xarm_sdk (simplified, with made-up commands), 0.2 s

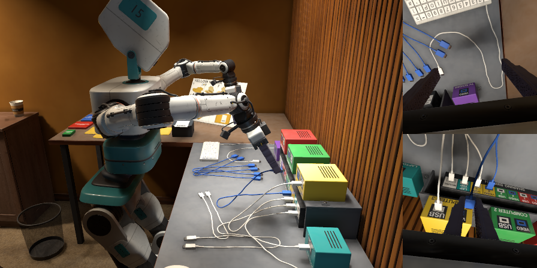R 594 -219 177, 52 5 -85, -10 100 0, 20. L 469 340 183, 21 -2 -98, 9 100 0, 128. Base. Camera 453 -1187 634, -10 94 -33, 99 10 -2
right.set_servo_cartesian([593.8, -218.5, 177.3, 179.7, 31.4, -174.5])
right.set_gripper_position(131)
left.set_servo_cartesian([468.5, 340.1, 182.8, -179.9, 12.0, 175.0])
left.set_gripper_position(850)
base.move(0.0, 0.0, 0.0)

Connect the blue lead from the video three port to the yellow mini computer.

right.set_servo_cartesian([610.6, -234.0, 170.3, 180.4, 31.0, -179.2])
right.set_gripper_position(0)
left.set_servo_cartesian([468.9, 340.4, 182.2, -180.0, 12.0, 175.0])
base.move(0.2, 0.0, 0.0)
